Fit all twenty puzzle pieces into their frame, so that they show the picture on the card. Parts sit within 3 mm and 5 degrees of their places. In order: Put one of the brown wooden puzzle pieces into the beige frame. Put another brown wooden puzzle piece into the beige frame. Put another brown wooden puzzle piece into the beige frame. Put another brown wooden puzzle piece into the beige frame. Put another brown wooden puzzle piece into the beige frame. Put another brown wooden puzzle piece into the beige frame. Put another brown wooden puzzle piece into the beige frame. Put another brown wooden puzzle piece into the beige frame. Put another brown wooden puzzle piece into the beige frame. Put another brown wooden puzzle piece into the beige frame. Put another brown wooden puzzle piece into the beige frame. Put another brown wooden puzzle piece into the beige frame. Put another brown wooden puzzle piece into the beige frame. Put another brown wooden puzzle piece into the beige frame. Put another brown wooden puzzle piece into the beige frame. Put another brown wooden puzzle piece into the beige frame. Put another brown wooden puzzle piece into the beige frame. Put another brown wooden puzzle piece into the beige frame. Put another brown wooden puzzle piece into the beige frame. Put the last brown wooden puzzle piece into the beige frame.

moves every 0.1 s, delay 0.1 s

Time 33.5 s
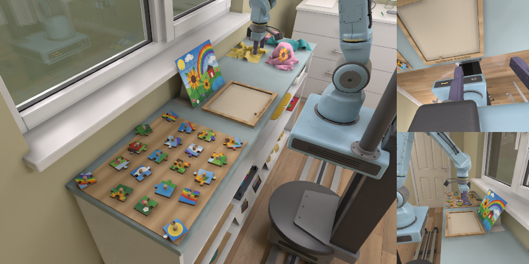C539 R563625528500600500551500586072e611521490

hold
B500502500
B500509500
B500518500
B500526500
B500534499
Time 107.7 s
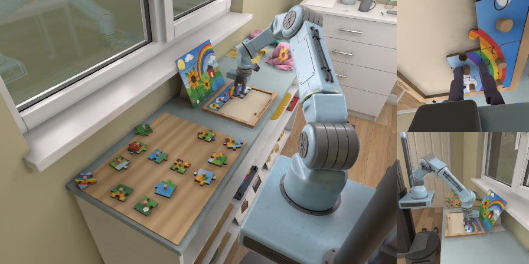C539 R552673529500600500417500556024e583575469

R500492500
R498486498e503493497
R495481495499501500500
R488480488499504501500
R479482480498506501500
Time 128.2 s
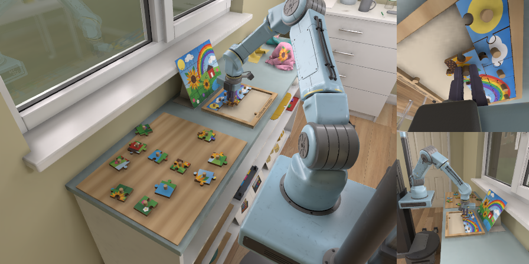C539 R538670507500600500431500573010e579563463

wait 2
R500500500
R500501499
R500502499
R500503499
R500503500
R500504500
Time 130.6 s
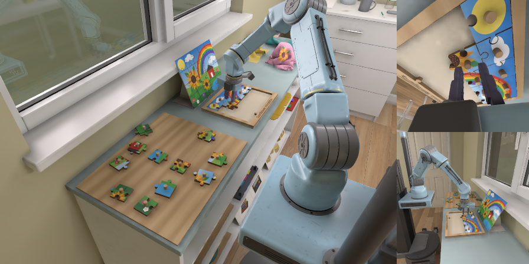C539 R538668506500600500432500573024e579562462

R491482472500515500500
R487488459500521500500
R483494448500527500500
R481498441499531500500
R480499439499533500500
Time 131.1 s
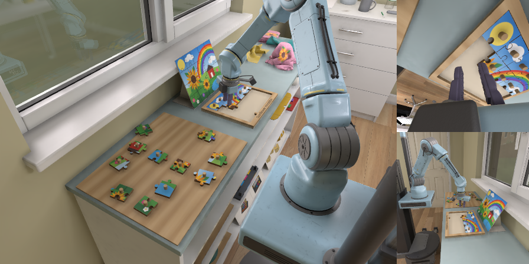C539 R532661485500600501464499593024e572548451

R481500439500533500500
R480500438500533500500
R480500439499533500500
R480500439499533500500
R481500441500531500500
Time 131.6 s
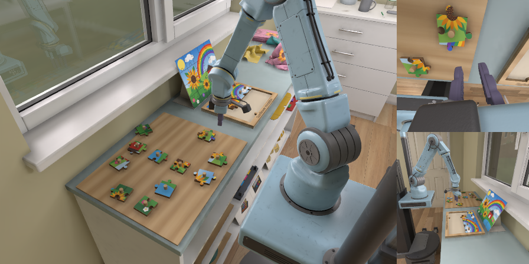C539 R521661451500600500526500596024e553537433

R482500443500530500500
R482500444499530500500
R482500445499530500500
R482501445500529500500
R483503447500528500500
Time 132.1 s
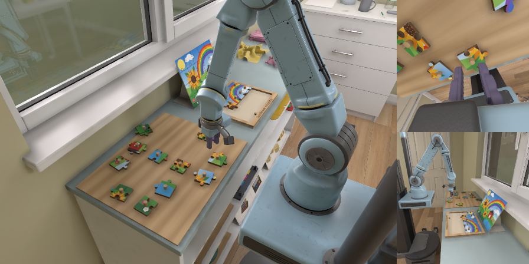C539 R511661420500600500575500566024e536533411

R486506457499523500500
R490509468499517500500
R493510481500510500500
R497511491500505500500
R499509498
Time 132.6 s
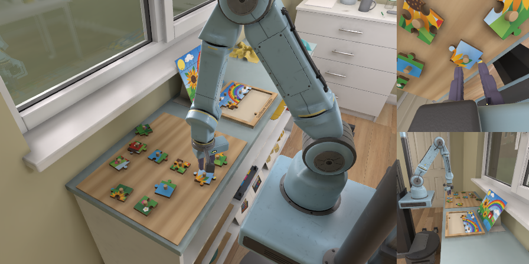C539 R505665402500600501593500538024e525535394

R500506500
R500503499
R500502500
hold
hold
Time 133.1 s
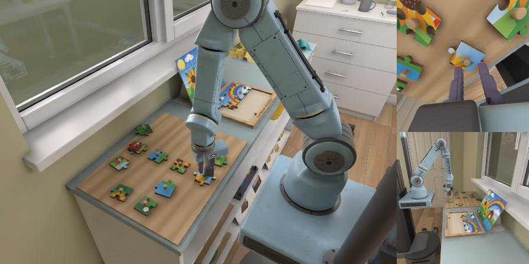C539 R505668402500600500593500537024e522537395

hold
R500501500
R500503500
R500506500
R500509500
R500510500
R499509500
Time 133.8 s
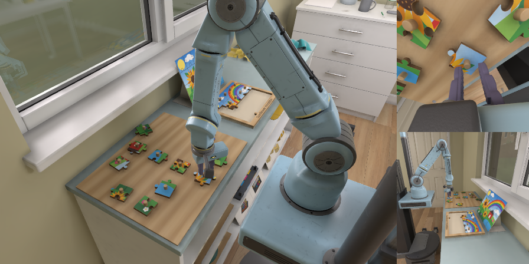C539 R505670402500600500593500537024e519539397

R500507500
R500504500500500500483
R501502501
hold
R501499500
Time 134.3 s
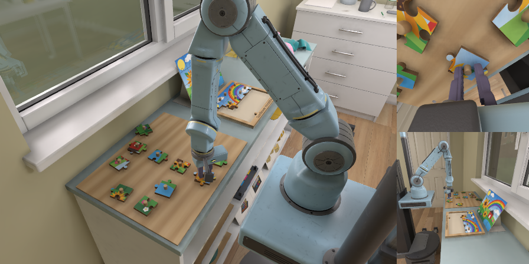C539 R505674402500600500593500537012e517542398

R501498500
R501496500
R500494500500500500496
R500492500
R500492500
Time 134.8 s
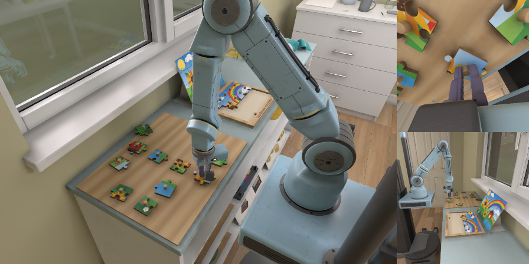C539 R505672402500600500593500537011e518540397

hold
R500499500
hold
hold
R500496501
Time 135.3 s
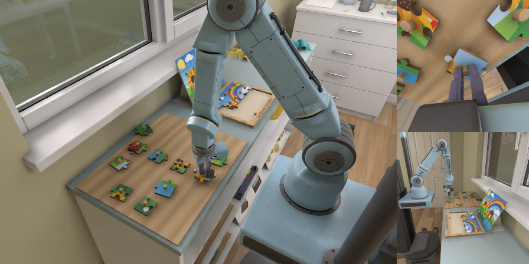C539 R506670402500600500593500537010e520539397

R500492502500498500500
R502487507500494500500
R503484513500489500500
R506484521500482500500
R508488527500476500500
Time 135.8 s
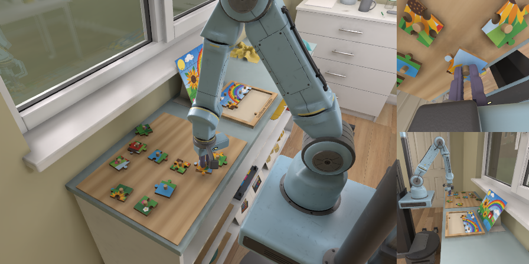C539 R507664406500600500587500549010e526535397

R509493533500472500500
R510497536500469500500
R510500536500468499500
R510500536501468500500
R510500536501468500500
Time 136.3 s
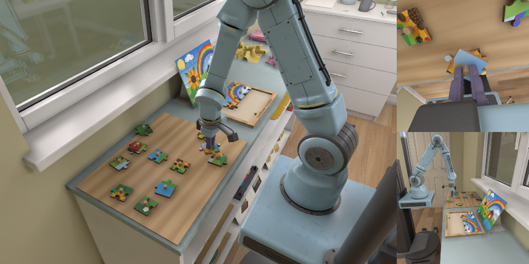C539 R512661425500600500547500588010e536533412

R510500537500468500500
R510500537500468500500
R510500536500469500500
R510500536500468500500e528508531
R510500536500468500500
